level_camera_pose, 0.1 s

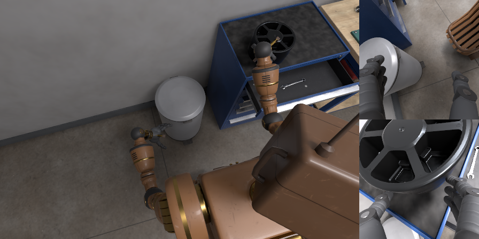R 435 920 746, 34 78 53, 69 18 -70, 101, tips 0 -60 145, 23 59 147, 0 58 147, -23 58 147. L -123 1203 356, 59 79 17, -16 32 -93, 126, tips 0 75 145, 23 -74 147, 0 -74 147, -23 -74 147. Camera 1975, -3 93 36, 100 3 0
R609730437534578553569518430101t500500500i500500500m500500500r500500500 L469801339559579517484532407126t500500500i500500500m500500500r500500500

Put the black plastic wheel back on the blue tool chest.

R614730441534578553569518430100t500501500 Lt500501500i500500501
